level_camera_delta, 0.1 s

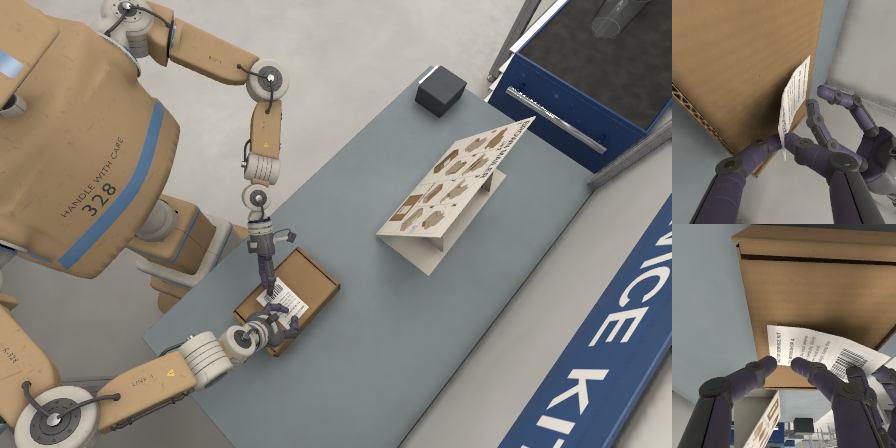R -125 938 117, 33 87 37, -74 -1 67, 13, tips 0 -15 146, 0 15 147. L -179 939 180, 9 50 -86, 45 -79 -41, 0, tips 0 6 145, 0 -5 146. Base. Camera 1049, -1 93 36, 100 1 0

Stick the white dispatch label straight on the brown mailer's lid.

R499515500500500499501t500500500i500500499 L499500500501500500500t500485492i500522487 B500500500
